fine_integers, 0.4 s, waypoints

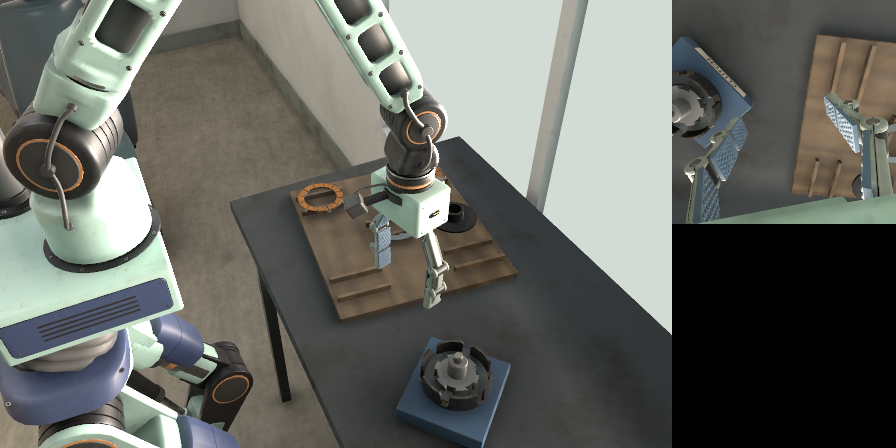R 423 -118 117, -1 0 -100, -25 97 0, 97. Base. Camera 94 -702 800, 27 71 -65, 92 -39 -5
42283,-11801,11676,3919,-31084,46,9707,0,0,0

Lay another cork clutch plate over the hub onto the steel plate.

41917,4630,9840,1312,-31324,-28,11287,-5,-1,0
